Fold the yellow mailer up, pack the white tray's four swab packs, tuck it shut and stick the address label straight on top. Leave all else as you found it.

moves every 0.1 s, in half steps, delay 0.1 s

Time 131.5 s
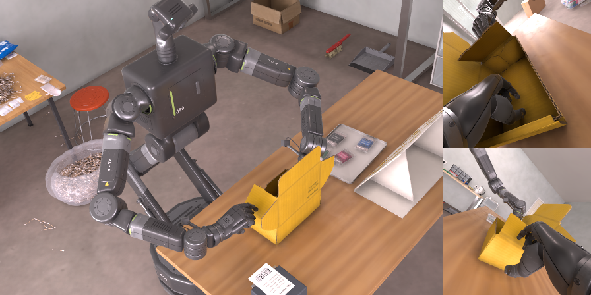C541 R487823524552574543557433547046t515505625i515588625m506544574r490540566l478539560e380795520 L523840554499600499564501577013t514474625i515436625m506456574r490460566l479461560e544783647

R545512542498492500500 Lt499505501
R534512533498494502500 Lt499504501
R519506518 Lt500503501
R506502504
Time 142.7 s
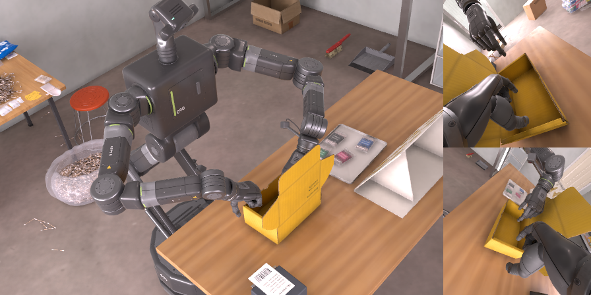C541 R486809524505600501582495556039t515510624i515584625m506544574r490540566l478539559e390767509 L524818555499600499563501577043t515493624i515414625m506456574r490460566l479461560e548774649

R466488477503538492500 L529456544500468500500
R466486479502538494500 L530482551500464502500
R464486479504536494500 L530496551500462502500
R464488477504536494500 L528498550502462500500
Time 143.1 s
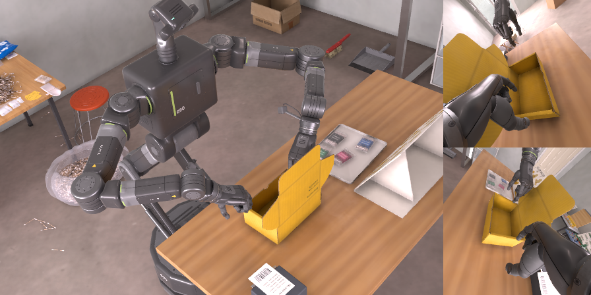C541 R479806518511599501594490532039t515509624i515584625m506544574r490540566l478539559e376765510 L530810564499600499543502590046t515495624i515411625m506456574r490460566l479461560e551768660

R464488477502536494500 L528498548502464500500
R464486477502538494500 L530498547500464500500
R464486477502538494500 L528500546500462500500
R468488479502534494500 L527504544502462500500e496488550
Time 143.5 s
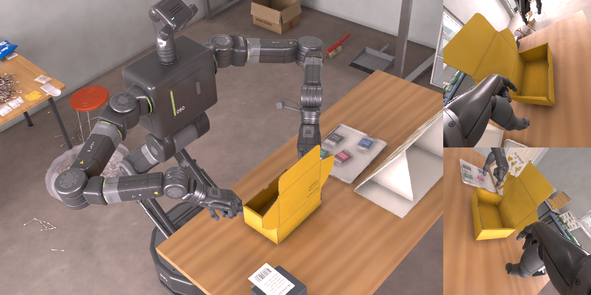C541 R471803513515599500599485504039t515509624i515584625m506544574r490540566l478539559e364763513 L537810574499600499516501599046t515495624i515411625m506456574r490460566l479461560e551767674

R479492488500520496500 L525510536502462500500e497488540
R492496495500508498500e490490503 L526512528500462500500e495496532
L524518522500462500500
L523522518500462500500
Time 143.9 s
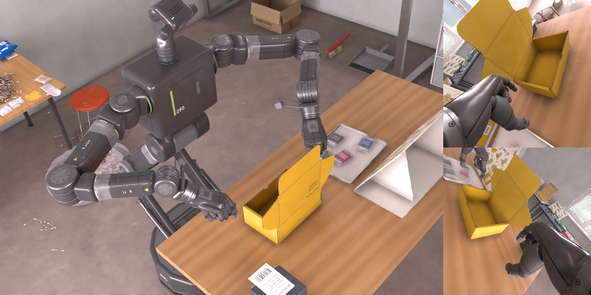C541 R468802511518598499598482491039t515509624i515584625m506544574r490540566l478539559e357761516 L542812581499600499488501599046t515495624i515411625m506456574r490460566l479461560e551765683

L521526516500462500500
L519524514500464500500
L519524514502462500500
R498498502 L519524514502462500500
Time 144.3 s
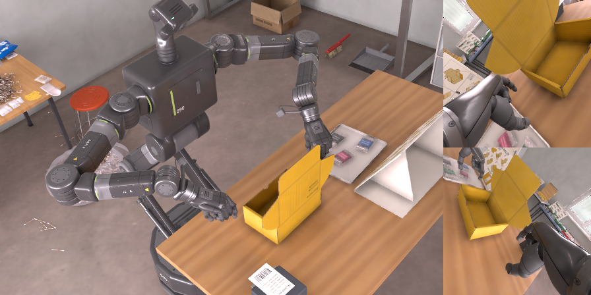C541 R468802511518598499598482492039t515509624i515584625m506544574r490540566l478539559e357760516 L547818584499600499461501592046t515495624i515411625m506456574r490460566l479461560e550767686

L521528514500462500500
L521532514500464500500
L515546511500472500500
L508560507500482500500
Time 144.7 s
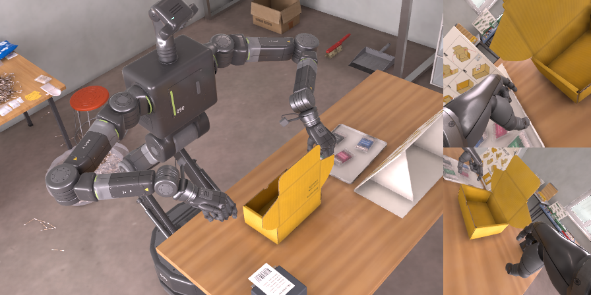C541 R468802511518598499598482492039t515509624i515584625m506544574r490540566l478539559e357760516 L551825587499600499438500578046t515495624i515411625m506456574r490460566l479461560e549771685

L504564502500490500500
L502560502e496518494
L507544511
L519524520
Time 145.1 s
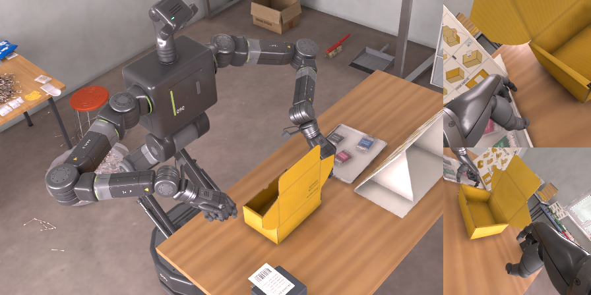C541 R468802511518598499598482492039t515509624i515584625m506544574r490540566l478539559e357760516 L552838587498600499433499574046t515495624i515411625m506456574r490460566l479461560e548776684

L524510528
L526502530t499500500
L532498533
L532498533
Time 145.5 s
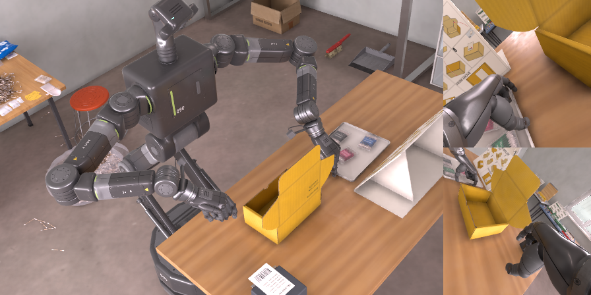C541 R468802511518598499598482492039t515509624i515584625m506544574r490540566l478539559e357760516 L557840593499600499433500574046t516495624i515411625m506456574r490460566l479461560e547775688

L532500533t499499500
L532500533
L532500533
L530498530
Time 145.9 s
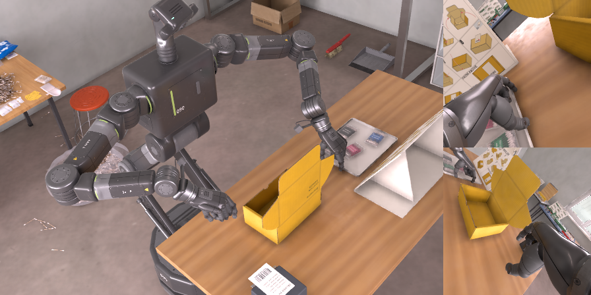C541 R468802511518598499598482492039t515509624i515584625m506544574r490540566l478539559e357760516 L565841600499600499433500574046t515495624i515411625m506456574r490460566l479461560e546773695

L519498520
hold
hold
hold
hold
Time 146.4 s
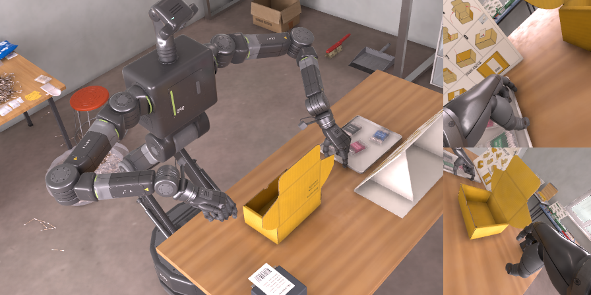C541 R468802511518598499598482492039t515509624i515584625m506544574r490540566l478539559e357760516 L568841603499600499433500574046t515495624i515411625m506456574r490460566l479461560e545771698

hold
L498498500
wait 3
L496466500
L500434500
L525432516500498500500
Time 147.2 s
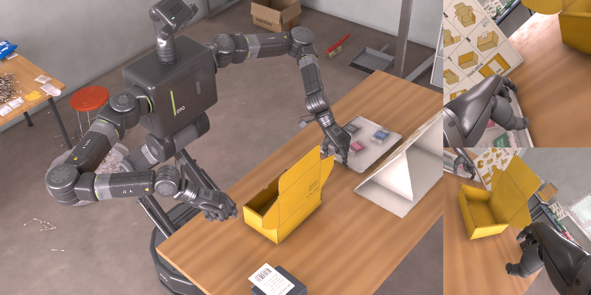C541 R468802511518598499598482492039t515509624i515584625m506544574r490540566l478539559e357760516 L567836603499600499433500574046t515495624i515411625m506456574r490460566l479461560e545770698

L551452534500496500500
L574474550500494500500
L588492559500492500500
L591500561500490500500e492480521
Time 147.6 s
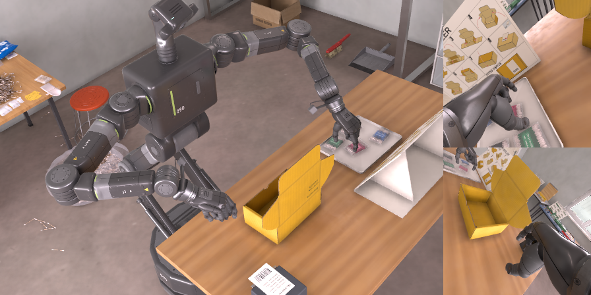C541 R468802511518598499598482492039t515509624i515584625m506544574r490540566l478539559e357760516 L580828610499600499430500572046t515495624i515411625m506456574r490460566l479461560e544765703

L593500564500490500500
L593496562500492500500
L595498564500492500500
L593498562500492498500
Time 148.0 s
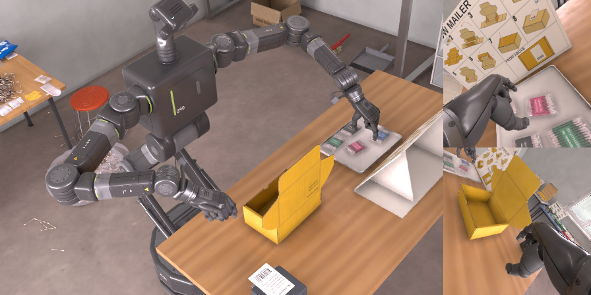C541 R468802511518598499598482492039t515509624i515584625m506544574r490540566l478539559e357760516 L600828624498600499426499567046t515495624i515411625m506456574r490460566l479461560e543762706

L586500557500492498500
L553498536
L519498514
hold
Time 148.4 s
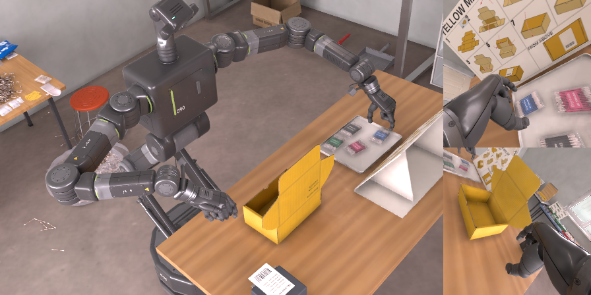C541 R468802511518598499598482492039t515509624i515584625m506544574r490540566l478539559e357760516 L615828634498600499423499564046t515495624i515411625m506456574r490460566l479461560e543763705

hold
hold
hold
L498522500500502500500
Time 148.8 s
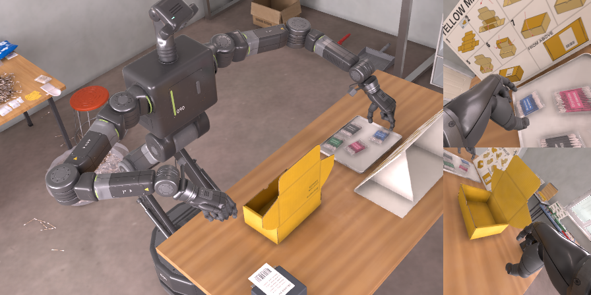C541 R468802511518598499598482492039t515509624i515584625m506544574r490540566l478539559e357760516 L614828633499600499423500564046t515495624i515411625m506456574r490460566l479461560e544763704

L500546498500506500500
L498552498
L500542500
L498530500
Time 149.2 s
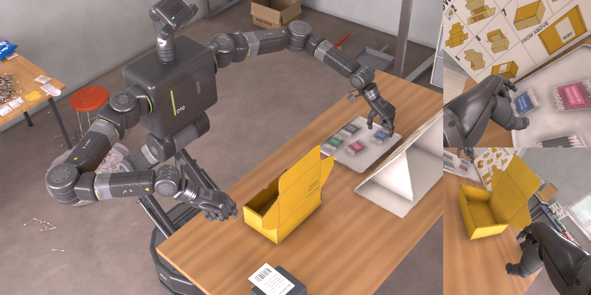C541 R468802511518598499598482492039t515509624i515584625m506544574r490540566l478539559e357760516 L615837633498600499425499566046t515495624i515411625m506456574r490460566l479461560e544766703

L498518500
L498508502
hold
L498504502
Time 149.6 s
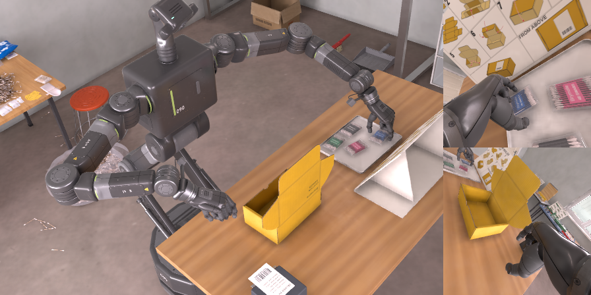C541 R467802511518598499598482492039t515509624i515584625m506544574r490540566l478539559e357760516 L614840633499600499425500566045t515494624i515411625m506456574r490460566l479461560e544768702

Lt501501500
Lt501497500i500504500
Lt501491500i500510500
Lt500488500i500514500
Lt500488500i500513500
Lt500497500i500504500
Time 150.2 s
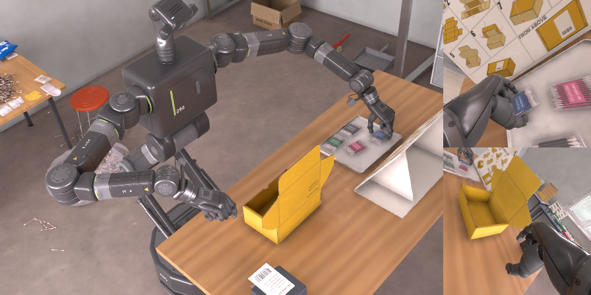C541 R467802511518598499598482492039t515509624i515584625m506544574r490540566l478539559e357760516 L615840633499600498425500566035t515488624i515419625m506456574r490460566l479461560e544768702

Lt501490499i501510499m500500498r500500498l500500498
Lt501482498i502517498m500500497r500500497
Lt501480497i502519497m500500497l501500497
Lt501479497i502522497m500500497r500500497
Lm500500497r500500497l501499497
Lm500500497r500500497
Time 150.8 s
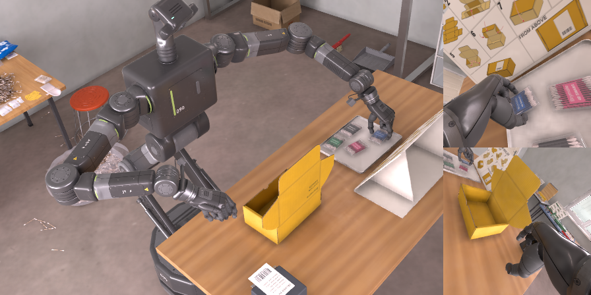C541 R467802511518598499598482492039t515509624i515584625m506544574r490540566l478539559e357760516 L615840633499600498425500566032t515486624i515421625m506456570r490460563l479461557e544768702

hold
Lm500500497r500500497l500500498
hold
Lm500500497l500500498
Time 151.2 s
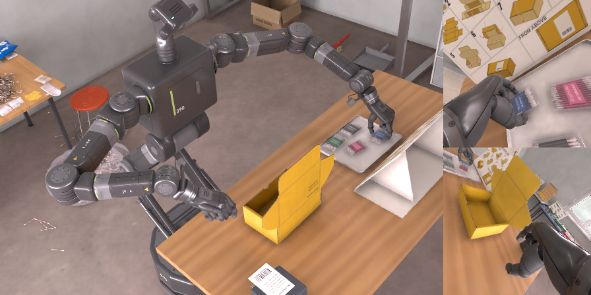C541 R467802511518598499598482492039t515509624i515584625m506544574r490540566l478539559e357760516 L615840633499600498425501566033t515486624i515421625m506456566r491460559l479460553e544768702

L498500502m500500497r499499498l500499498
L498488502
L498456502i503521496m500499499
L492424495t502478496r500498499l500499499
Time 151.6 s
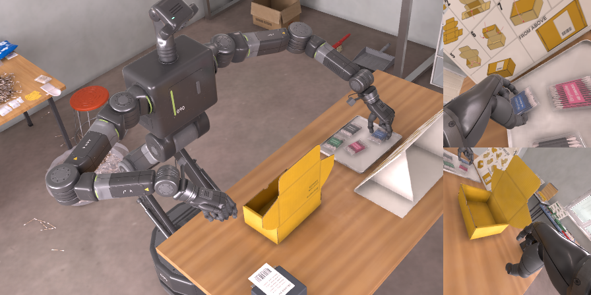C541 R468802511518598499598482492039t515509624i515584625m506544574r490540566l478539559e357760516 L614839633498600499425500566033t515486624i515421626m506456563r490459557l479459551e544767702

L466422477500502500500
L439438459
R498500500 L422458446
L414466441e500486504
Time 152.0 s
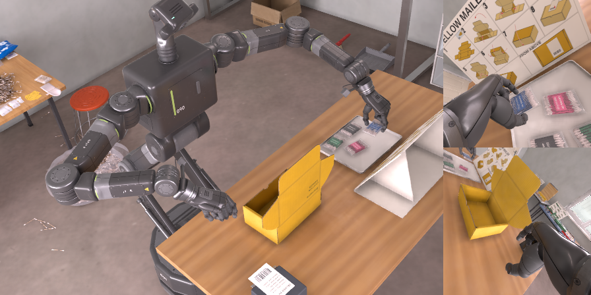C541 R468802511518598499598482492039t515509624i515584625m506544574r490540566l478539559e357760516 L606825627499600499425500566033t515486624i516421626m506455563r490457556l478458551e543763706

L413470437500502500500
L415470439
L413472439
L411472439500502500500
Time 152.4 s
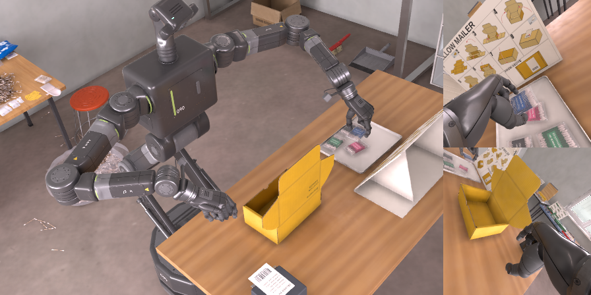C541 R468802511518598499598482492039t515509624i515584625m506544574r490540566l478539559e357760516 L588818614499600499426500567033t515486624i516421626m506455563r490457556l478458551e543761706

L415474439
L415474437502502502500
L415478433502502502500e523502444
L419484431500502500500
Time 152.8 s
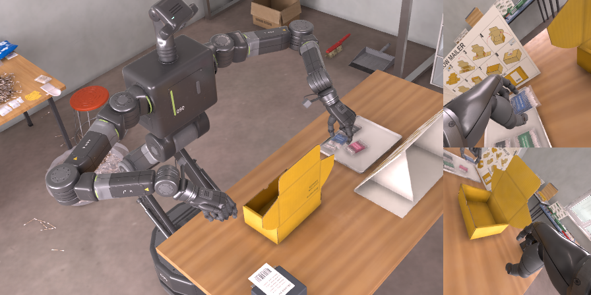C541 R468802511518598499598482492039t515509624i515584625m506544574r490540566l478539559e357760516 L569813601499600499426500568033t515486624i516421626m506455563r490457556l478458551e546763699

L420490425500502500500
L422494424
L426496424500502500500
L424496424
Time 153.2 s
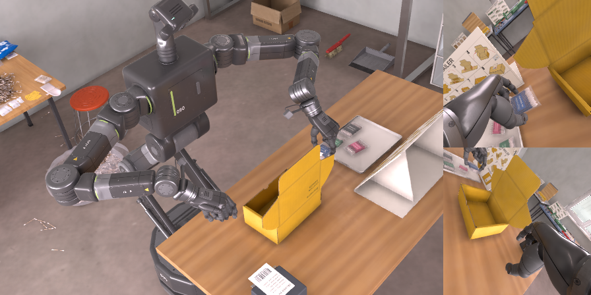C541 R468802511518598499598482492039t515509624i515584625m506544574r490540566l478539559e357760516 L553811585499600499427500568033t515486624i516421626m506455563r490457556l478458551e551765683

L424496424500502500500e502510400
L424496424e496506397
L424496422500502500500e488508397
L424498424e480510396
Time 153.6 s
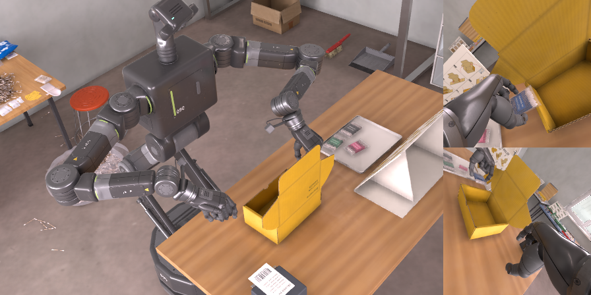C541 R468802511518598499598482492039t515509624i515584625m506544574r490540566l478539559e357760516 L536811568499600499428500569033t515486624i516421626m506455563r490457556l478458551e551768661

L424498424e474506398
L424500426498502500500e470506403
L437516437
L450538452
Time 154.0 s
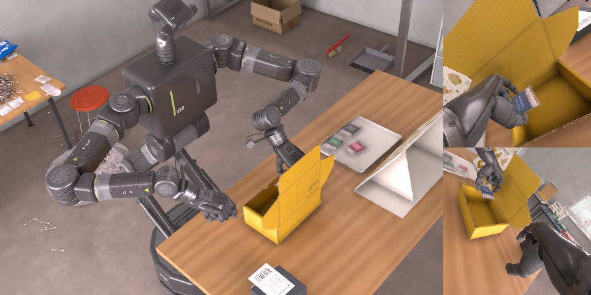C541 R468803510518598499598482492039t515509624i515584625m506544574r490540566l478539559e357760516 L520812551499600499429500570033t515486624i516421626m506455563r490457556l478458551e546769639

L470558474
L489570493
L500576502t503479497i501521496e492536505
L500572502e492532505
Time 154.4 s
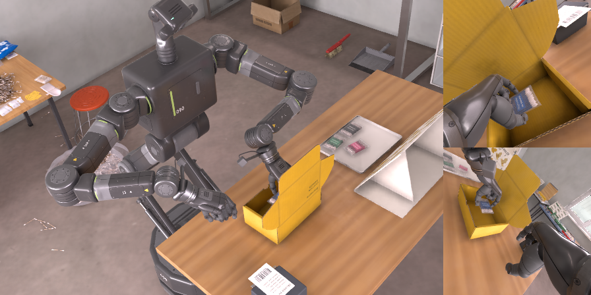C541 R467802510518598499598482492039t515509624i515584625m506544574r490540566l478539559e357760516 L515825546499600499429500570033t515486624i516421626m506455563r490457556l478458551e540776632

L500562502e492528503
L500546502
L500530502
L498520504t500478496
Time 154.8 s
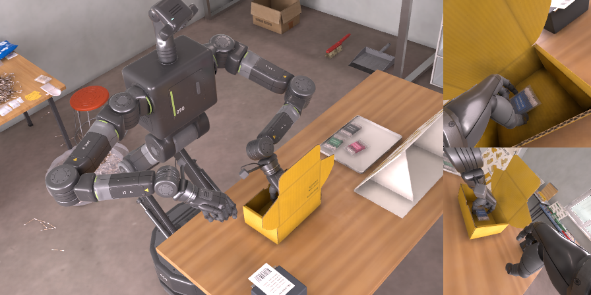C541 R467802510518598499598482492039t515509624i515584625m506544574r490540566l478539559e357760516 L515837546499600499429500570033t517486624i514421625m506455563r490457556l478458551e539782633

L500508502
hold
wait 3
L500498504
L502498504
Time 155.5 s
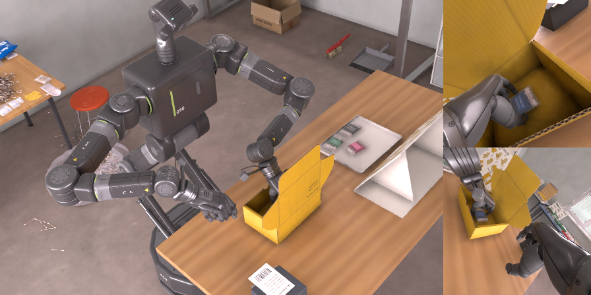C541 R467802510518598499598482492039t515509624i515584625m506544574r490540566l478539559e357760516 L515839546499600499429500570033t516486624i514421625m506455563r490457556l478458551e538784633

L502498504
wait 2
Lt499489499i501511499
Lt499500500i500501500
Lt500501500i500499500
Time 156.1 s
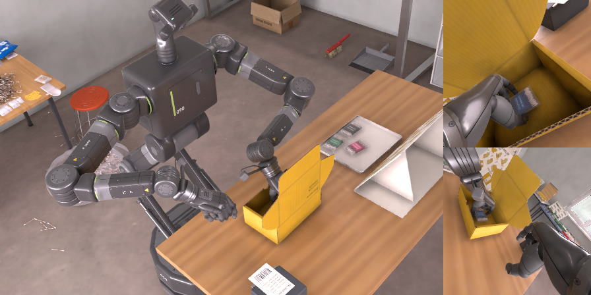C541 R468802511518598499598482492039t515509624i515584625m506544574r490540566l478539559e357760516 L515839546499600499429500570033t516486624i514421625m506455563r490457556l478458551e538784633

Lt501501500i500498500
Lt501501500i500498500
Lt500502500i500498500
Lt500507500i501493500m500501504r500500503l500501503
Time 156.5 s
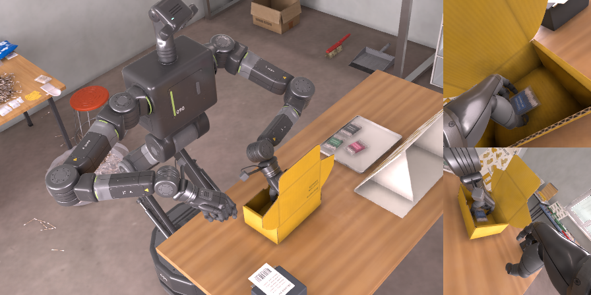C541 R468802511518598499598482492039t515509624i515584625m506544574r490540566l478539559e357760516 L515839546499600499429500570037t516489624i514418626m506455563r490457556l478458551e538784633

Lt499506500m500502507r500501504
Lm500502507r500502507l501502506
Lm500500506l500501503
L500472504m500499504r500500503
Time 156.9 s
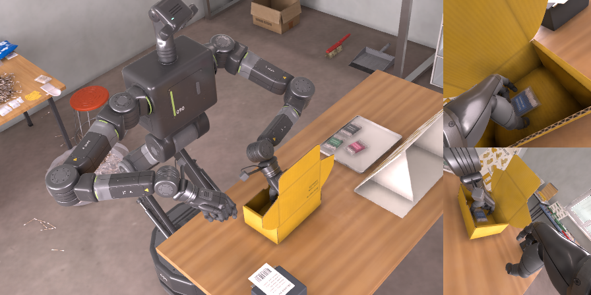C541 R468802511518598499598482492039t515509624i515584625m506544574r490540566l478539559e357760516 L515839546499600499429500570045t515495625i515412626m506457569r490459560l478460554e538784633

L502426504m500499503r500500502l500500502
L502392502r500500502e517446493
L502384504e515438489
L515400517502502500500r500500502l501500501
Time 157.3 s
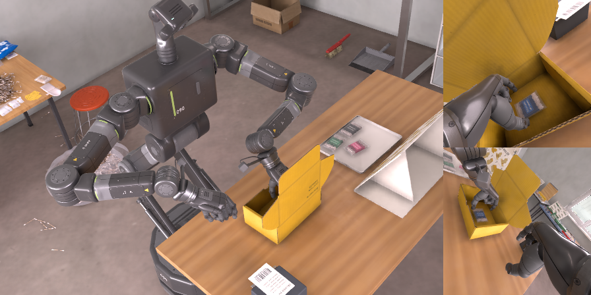C541 R468802511518598499598482492039t515509624i515584625m506544574r490540566l478539559e357760516 L515826546499600499429500570046t515495624i515412626m506456574r490459564l478460557e540778633

L539426543502506500500l501500501
L561460565502508498500
L576482580500508498500l500501501
L578496584500508498500e531486611
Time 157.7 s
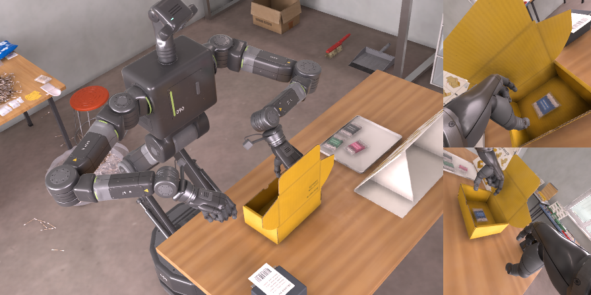C541 R467802510518598499598482492039t515509624i515584625m506544574r490540566l478539559e357760516 L523810554500600500431500573046t515495624i515412626m506456574r490459566l479460559e546769641

L580502585502508498500
L576502582502508498500
L578502582502508498500
L578502584502510498500
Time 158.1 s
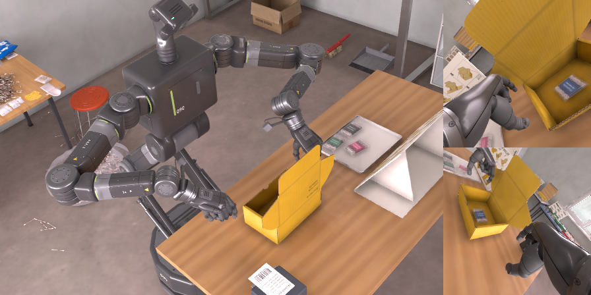C541 R468802511518598499598482492039t515509624i515584625m506544574r490540566l478539559e357760516 L540810572501600500436501577046t515495624i515412626m506456574r490459566l479461559e551767665

L580502585502510498500e492480608
L580504585500508498500e484478601
L580506583500508498500e479482591
L580514583502508498500e475488584
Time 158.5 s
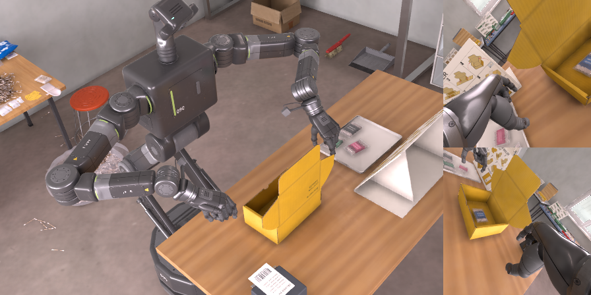C541 R468802511518598499598482492039t515509624i515584625m506544574r490540566l478539559e357760516 L556811589503600501441500581046t515495624i515412626m506456574r490459566l479461559e550764687

L578528578502510498500e477490568
L579538572502510498500
L575544568500508498500
L575548568500508498500
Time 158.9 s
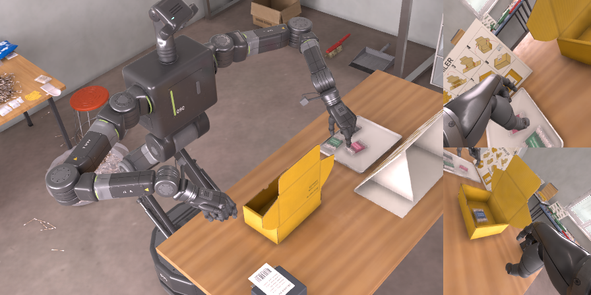C541 R468802511518598499598482492039t515509624i515584625m506544574r490540566l478539559e357760516 L574817606504600503447500585046t515495624i515412626m506456574r490459566l479461559e545761702

L575550568502508498500
L560538555502506496500
L526516526500504498500
hold
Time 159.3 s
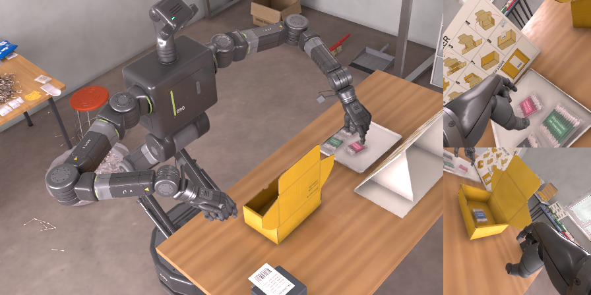C541 R468802511518598499598482492039t515509624i515584625m506544574r490540566l478539559e357760516 L589827619506600503452500587046t515495624i515412626m506456574r490459566l479461559e542762708

L498498500
hold
L500512498500496500500
L500536496498488502500
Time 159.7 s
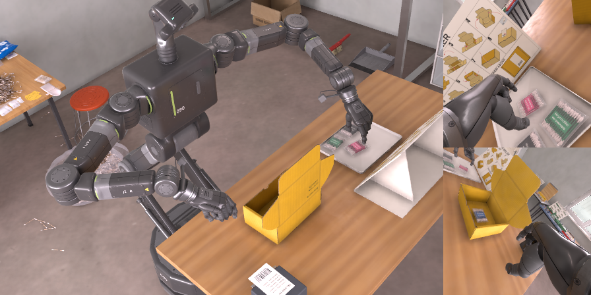C541 R468802511518598499598482492039t515509624i515584625m506544574r490540566l478539559e357760516 L590828620506600503452500588046t515495624i515412626m506456574r490459566l479461559e542762708

L500550496498486504500
L500546498
L498534500
L498524502
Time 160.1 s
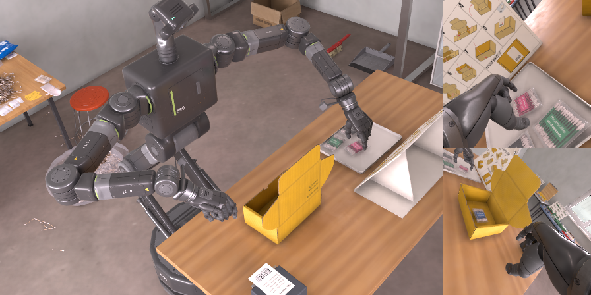C541 R468802511518598499598482492039t515509624i515584625m506544574r490540566l478539559e357760516 L590837619504600502446500584046t515495624i515412626m506456574r490459566l479461559e543765706

L498514500
hold
Lt500499500
Li500501500
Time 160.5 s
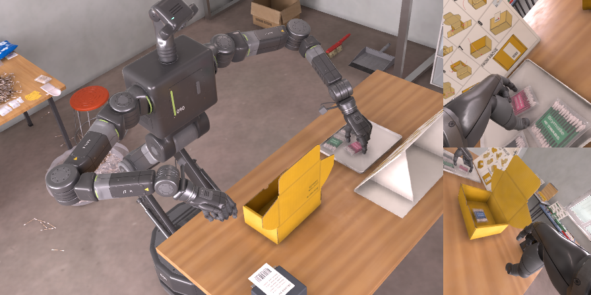C541 R468802511518598499598482492039t515509624i515584625m506544574r490540566l478539559e357760516 L590840619504600502446500584046t515495624i515412625m506456574r490459566l479461559e543766705

Lt500493500i500507500m500500499r500500498l500500499
Lt501486500i501514500m500500497r500500497l501500497
Lt501478498i501521498
Lt502479497i502520497m500500497r500500497l501499497
Lt501479497i502520497m500500497r500500497
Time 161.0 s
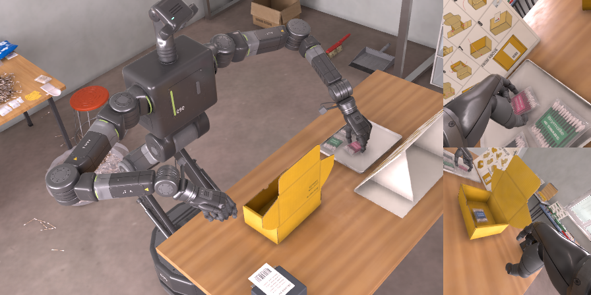C541 R468802511518598499598482492039t515509624i515584625m506544574r490540566l478539559e357760516 L590840619504600502446500584033t515487624i515421625m506456571r490459564l479461557e543766705

Lt501479497i502520497m500500497r500500497l500500498
Lm500500497r500500497l500500498
Lm500500497l500500498
Lm500500497r500499497l500499498
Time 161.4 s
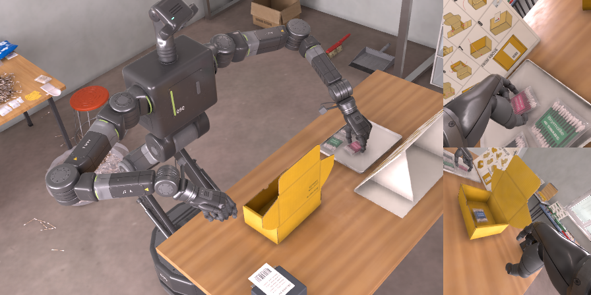C541 R468802511518598499598482492039t515509624i515584625m506544574r490540566l478539559e357760516 L590840619504600502446500584033t515486624i515421625m506456567r490459560l479461554e543766705

L500500502
L500494502m500499497r500499498l500499498
L498470500
L498434498i502520496r499499498l500499499
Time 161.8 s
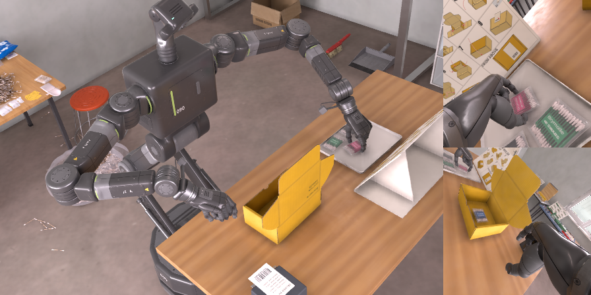C541 R468802511518598499598482492039t515509624i515584625m506544574r490540566l478539559e357760516 L590839620504600502446500584033t515486624i515421625m506456564r490458557l479459552e543766705

L483416487
L458420467500496500500e504478496
L438434447502494500500
L429444438502494500500
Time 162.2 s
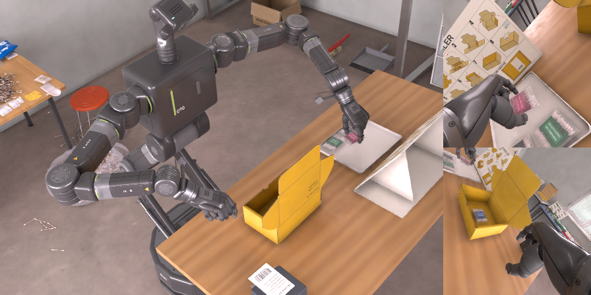C541 R468802511518598498598482492039t515509624i515584625m506544574r490540566l478539559e357760516 L584823615504600502445500583033t515487624i515421625m506455563r490458556l478459551e542762707

L423452434500494500500
L423456432500494500500
L421464428500494500500
L420476423500494500500
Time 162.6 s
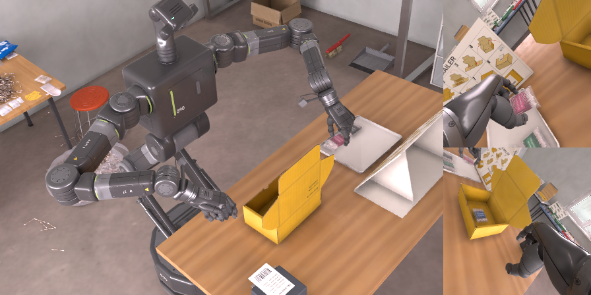C541 R468802511518598499598482492039t515509624i515584625m506544574r490540566l478539559e357760516 L568814601504600503441500581033t515487624i515421625m506455563r490458556l478459551e546762700

L422486422500494500500e523510416
L422492422500494500500e520510405
L420494421500494500500e514512397
L422498422500492500500e508512394
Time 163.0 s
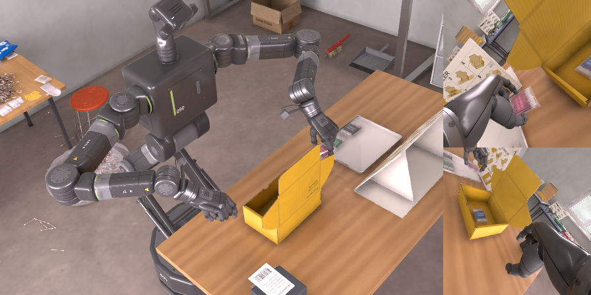C541 R468802511518598499598482492039t515509624i515584625m506544574r490540566l478539559e357760516 L551811584504600503437500578033t515487624i515421625m506455563r490458556l478459551e551764682

L424496422500494500500e499512390
L424496422500494500500e491514389
L420496421500494500500e483512384
L422496422500494500500e475508386
